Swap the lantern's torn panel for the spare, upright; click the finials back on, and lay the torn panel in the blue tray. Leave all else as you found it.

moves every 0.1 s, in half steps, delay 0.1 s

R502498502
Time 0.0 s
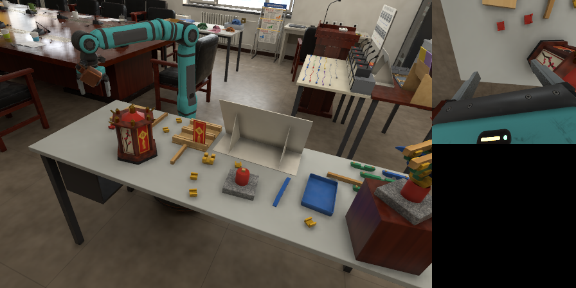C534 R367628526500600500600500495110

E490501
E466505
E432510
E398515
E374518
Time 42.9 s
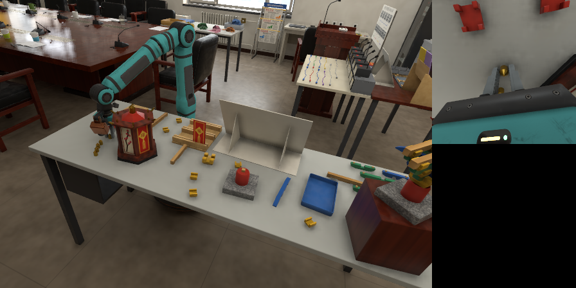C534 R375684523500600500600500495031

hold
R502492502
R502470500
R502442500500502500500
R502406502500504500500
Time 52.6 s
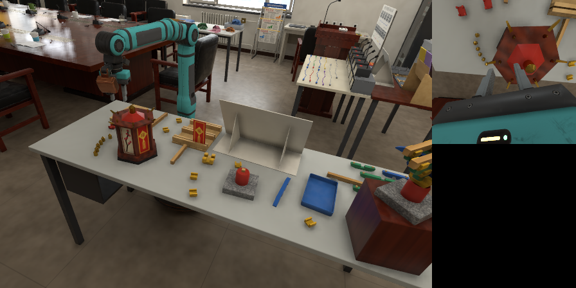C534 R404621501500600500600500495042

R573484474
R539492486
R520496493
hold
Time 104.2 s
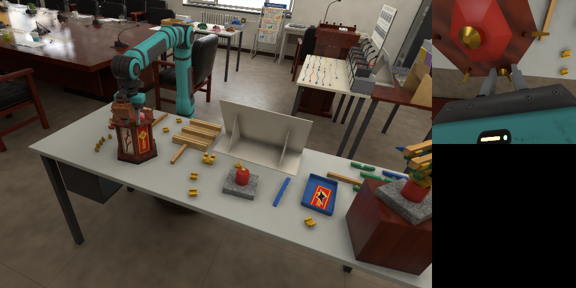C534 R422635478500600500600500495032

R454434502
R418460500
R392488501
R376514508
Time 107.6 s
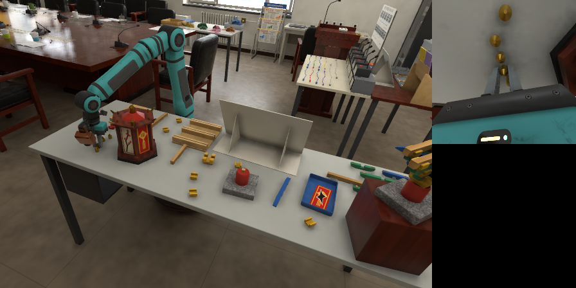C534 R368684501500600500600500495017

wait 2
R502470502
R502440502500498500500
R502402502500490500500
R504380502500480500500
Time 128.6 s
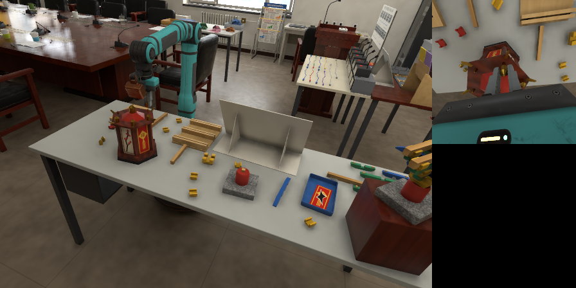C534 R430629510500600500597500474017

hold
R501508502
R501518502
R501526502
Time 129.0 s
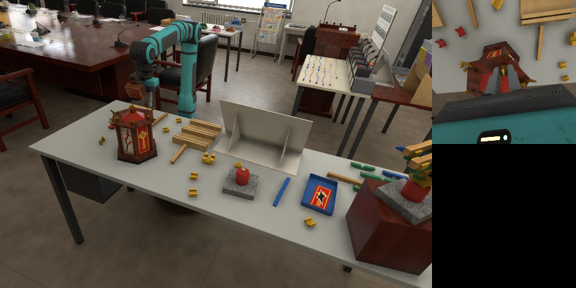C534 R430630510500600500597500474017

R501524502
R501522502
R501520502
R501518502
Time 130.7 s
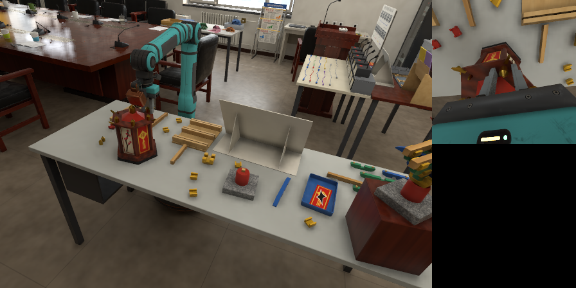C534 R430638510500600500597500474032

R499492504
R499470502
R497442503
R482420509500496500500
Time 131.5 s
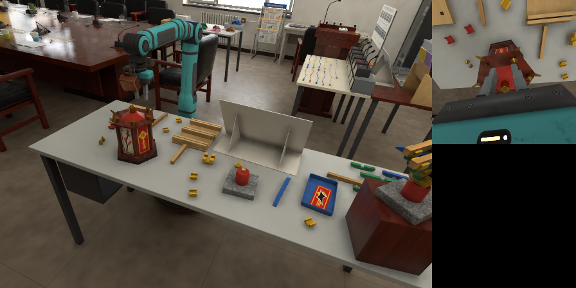C534 R421623513500600500597500478032

R370530533500492500500
R369540517500492502500
R368542502502492502500
R369544484500492502500
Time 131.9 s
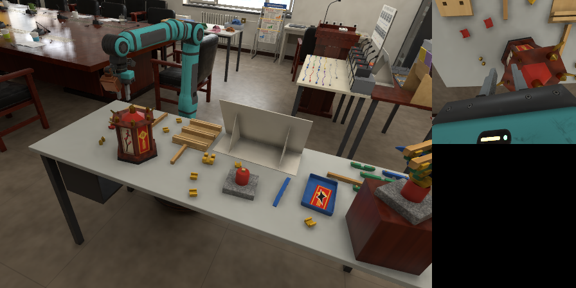C534 R399628518501600499598499482032

R375550469500492502500
R388568461500492502500
R408588463500492502500
R431612471500492502500
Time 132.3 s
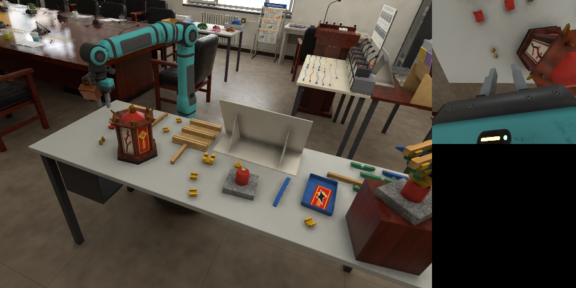C534 R377638512501600500599499487032

R453624480500490502500
R471632489500490502500
R483630494500492502500
R494608498498494502500
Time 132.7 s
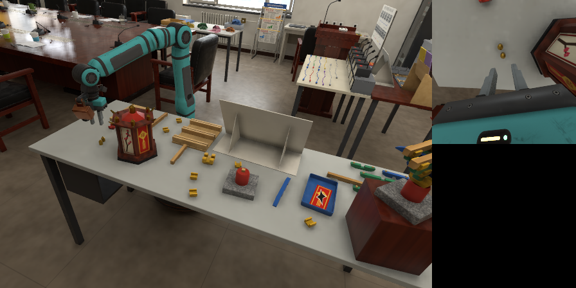C534 R369660509501600501600499493032

R500580500
R502544502
hold
hold
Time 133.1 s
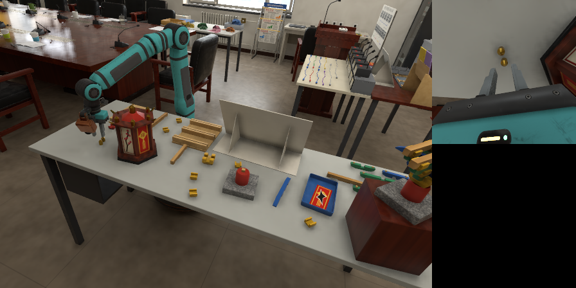C534 R368674509500600500600500495032

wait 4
R502496500
hold
hold
hold
R502522502
R502546502
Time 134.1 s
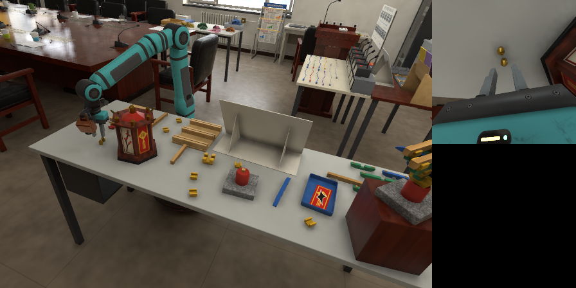C534 R368674508500600500600500495032

R502558502
R502548502
R502528502
R502512502
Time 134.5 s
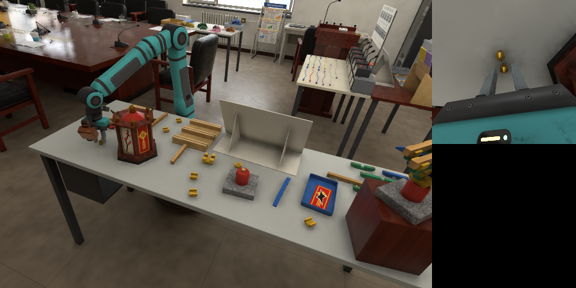C534 R368683508500600500600500495032

hold
hold
R502496502500500500468
hold
hold
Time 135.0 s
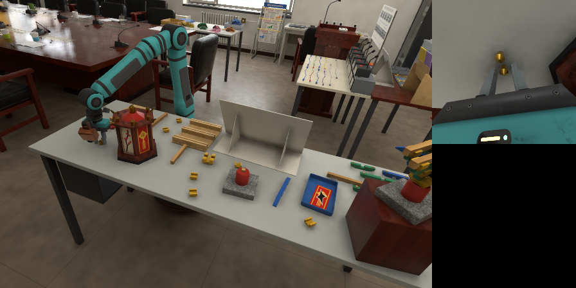C534 R368684508500600500600500495032

hold
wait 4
R502474502
R502446502500496500500
R502408502500484500500
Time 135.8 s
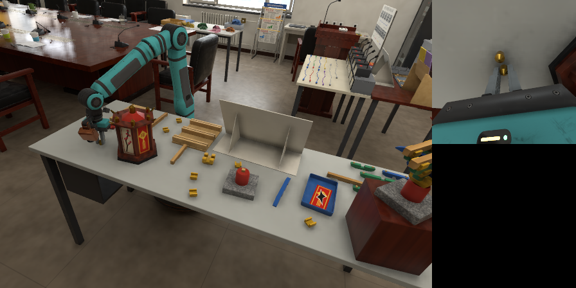C534 R368684508500600500600500495017

R502388502500470500500
R504374500500460500500
R508372500500456500500
R512370499500456500500
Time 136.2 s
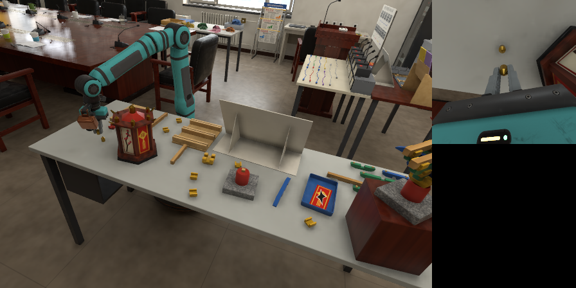C534 R368666508500600500600500509017

R519372497500456500500
R530374495500456500500
R544382493500456500500
R567400487501456498500
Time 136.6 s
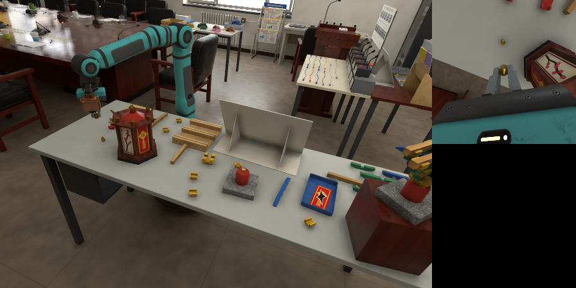C534 R371644508500600499593501536017

R586422481501456498500
R604450477501456498500
R611472476500458500500
R594496480500466500500
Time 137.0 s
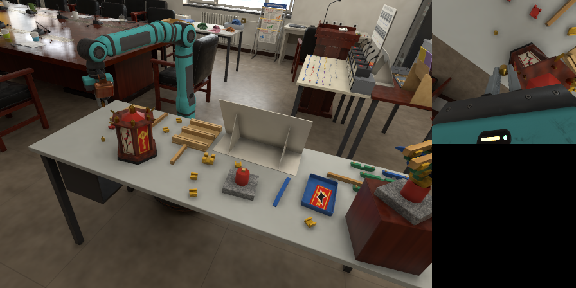C534 R384629504500600500580500560017

R570508486500476500500
R538510495499486499500
R518506499
hold
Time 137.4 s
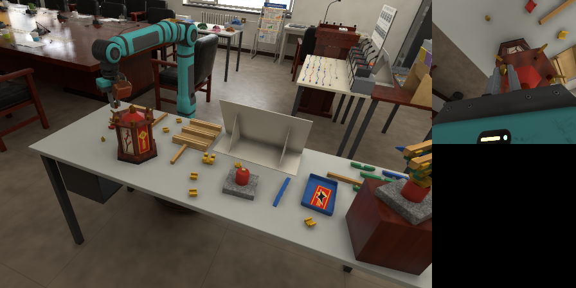C534 R398629501500600500569500573017

hold
hold
R501508501
R503516500
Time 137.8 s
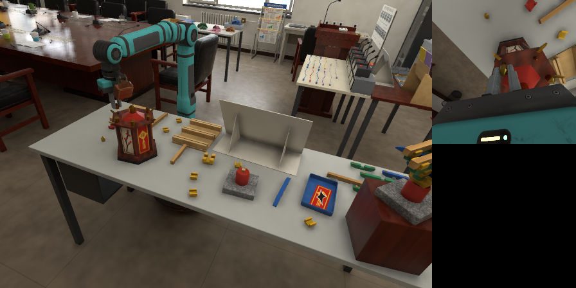C534 R398630501500600500568500573017

R503524500
R501524501
R503522503
R503520503
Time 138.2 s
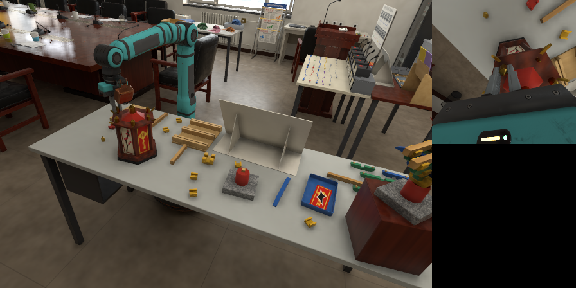C534 R399634501500600500568500573017

R501518501
R501516501
R501516501
R501520501
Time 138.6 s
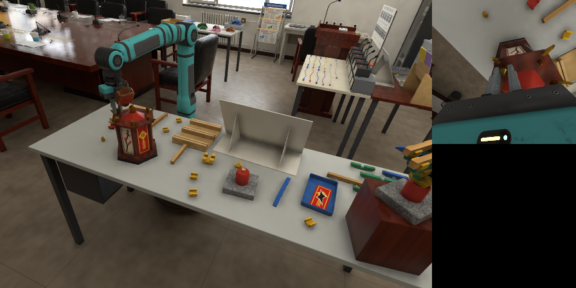C534 R399636501500600499568501573017

hold
hold
hold
hold
R501506501
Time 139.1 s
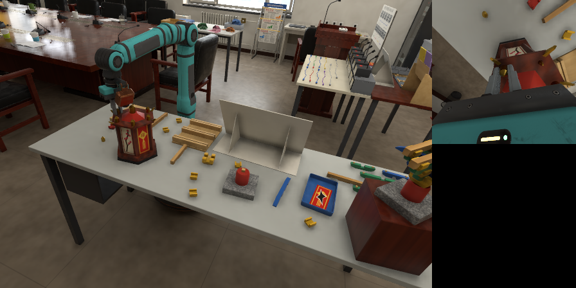C534 R399637501500600499568501573017

R501500501501500499515
R501498501
hold
hold
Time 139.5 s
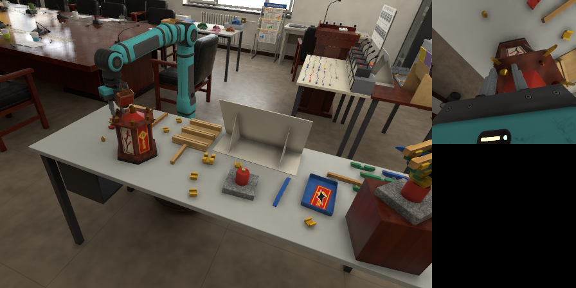C534 R399637501501600500568500573032

R501492504
R501470501499502501500
R497448503499506501500
R483436511500514500500
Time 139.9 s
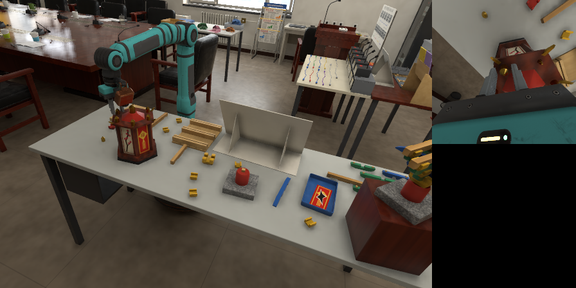C534 R399635501500600500568500573032

R460446522500524500500
R433478535500534500500
R412510544500542500500
R404542550502546501500
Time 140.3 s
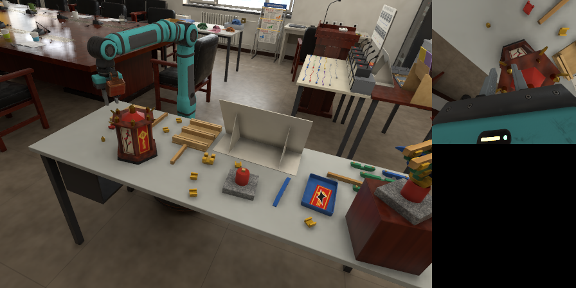C534 R391627505500600499579500562032

R406564548502546501500
R423586541502546501500
R439600534499546502500
R456614525499548502500
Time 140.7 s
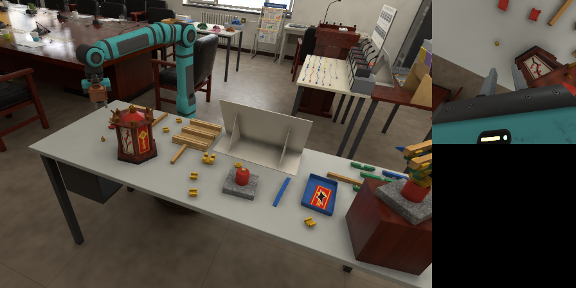C534 R375639513501600500593499537032

R468620518499546502500
R480622513502546501500
R488618508502544502500
R495600505500534502500
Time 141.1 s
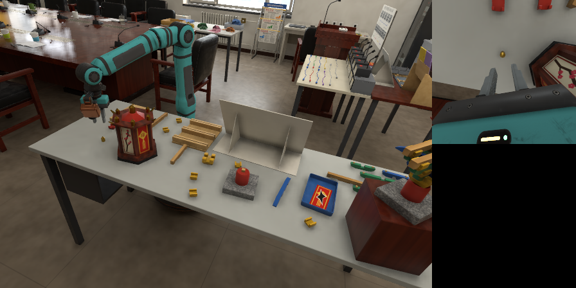C534 R369661516501600500600499509032

R500576504498524502500
R502542502
R502516502
hold
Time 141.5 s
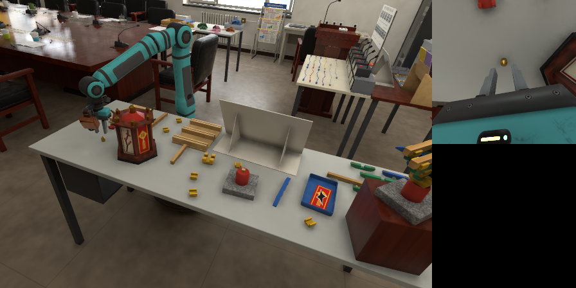C534 R368674516500600500600500495032

R502498502500500500500
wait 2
R502522502
R500544502
R500558502
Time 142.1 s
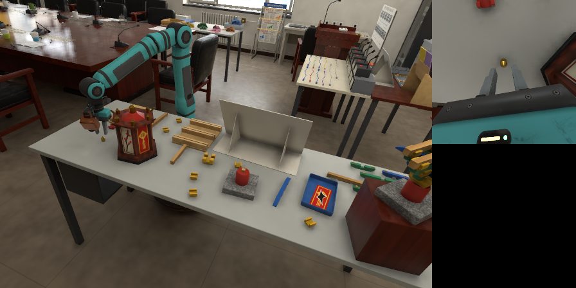C534 R369676516500600500600500495032

R500550502
R502530502
R502512502
hold
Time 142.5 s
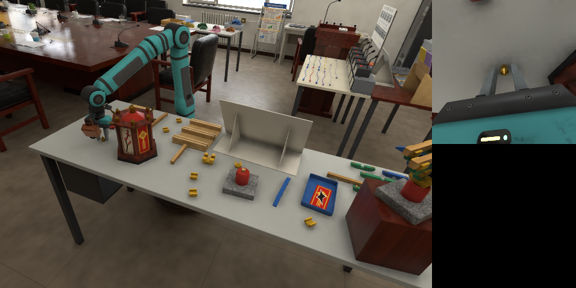C534 R368684516500600500600500495032

hold
R502498502500500500468
hold
hold
hold
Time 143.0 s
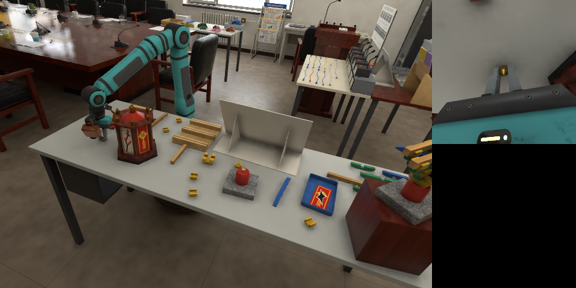C534 R368684516500600500600500495017

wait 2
R502472502
R502442502
R504402502
R508380500
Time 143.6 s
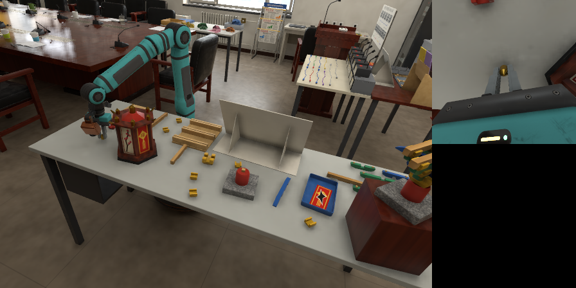C534 R369679516500600500600500495017

R514368499
R522366501
R534368500
R548372502
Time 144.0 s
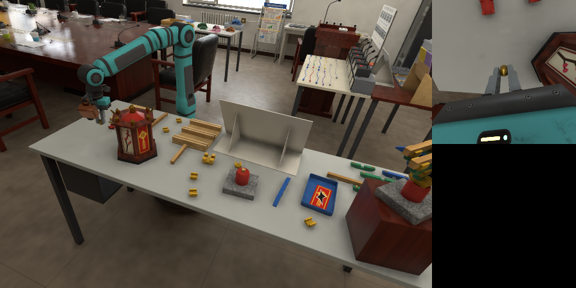C534 R371656516500600500600500495017

R568384501
R586400500
R608424499
R622444498
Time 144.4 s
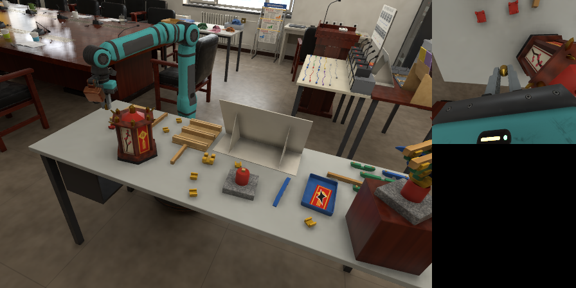C534 R383637516500600500600500495017

R628462497
R624472498
R600482499
R572490500
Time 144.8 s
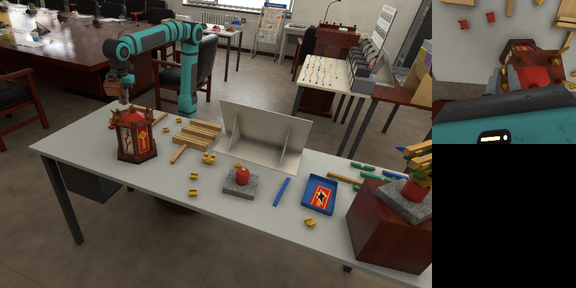C534 R404630515499600500600501495017

R540496500
hold
hold
hold
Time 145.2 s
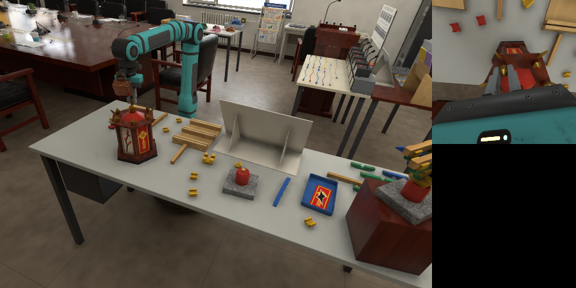C534 R411630515500600500600500495017

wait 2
R502508502
R502518502
R502524502
R500524502
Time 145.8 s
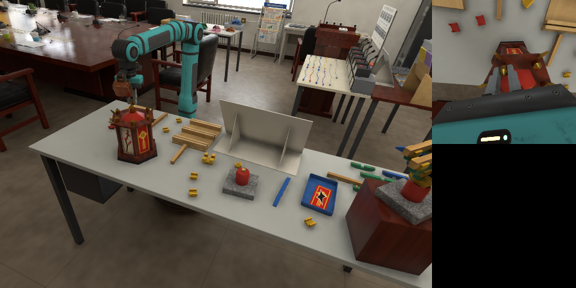C534 R412631515500600500600500495017

R500522502
R500522502
R502518502
R502516502
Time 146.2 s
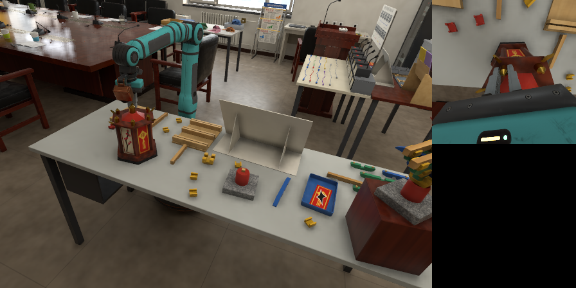C534 R412636515500600500600500495017

R502516502
R500520502
hold
hold
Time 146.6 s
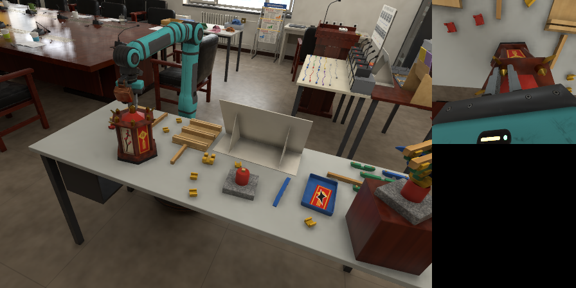C534 R412636515500600500600500495017

hold
hold
hold
R502506502
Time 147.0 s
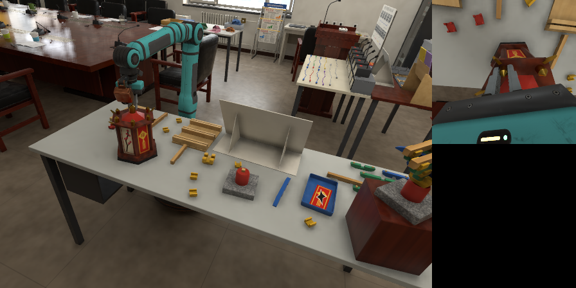C534 R412637515500600500600500495017

R502500502500500500515
hold
R500498502
hold
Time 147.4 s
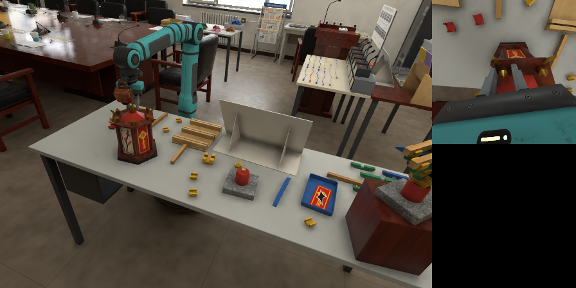C534 R412637515500600500600500495032

R500492502
R502472502
R502444504
R505410512
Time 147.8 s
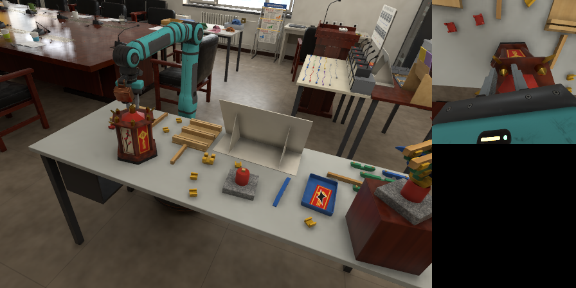C534 R412635515500600500600500495032

R509390526
R516386545
R521398559
R521426557
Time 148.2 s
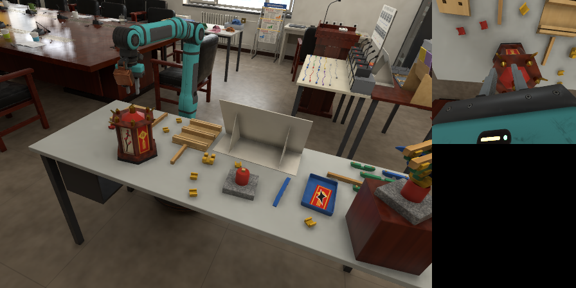C534 R413617519500600500600500495032

R516452543
R509476524
hold
hold
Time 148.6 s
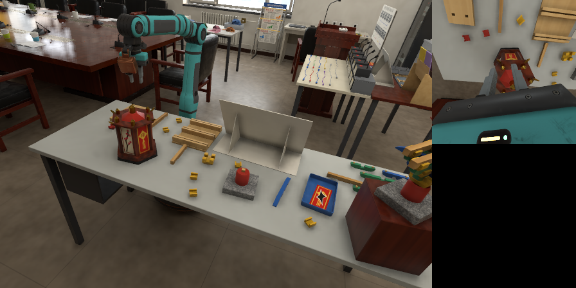C534 R416609526500600499600500495032

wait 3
R500498504
hold
hold
R500500502
hold
hold
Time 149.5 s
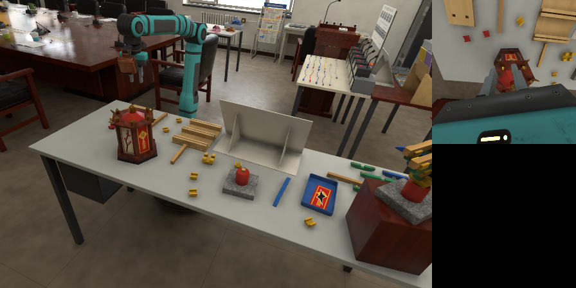C534 R416609527500600500600500495032

hold
hold
hold
hold
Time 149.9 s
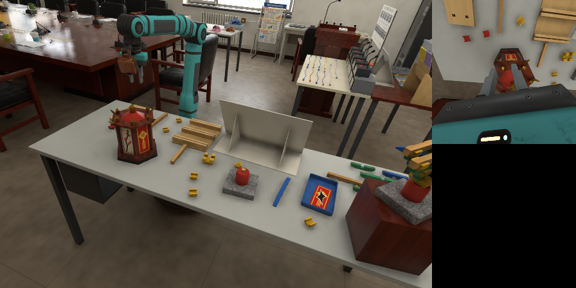C534 R416609527500600500600500495032

hold
hold
hold
hold
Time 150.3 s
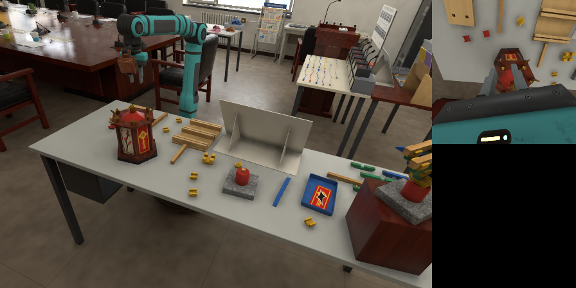C534 R416609527500600500600500495032

done
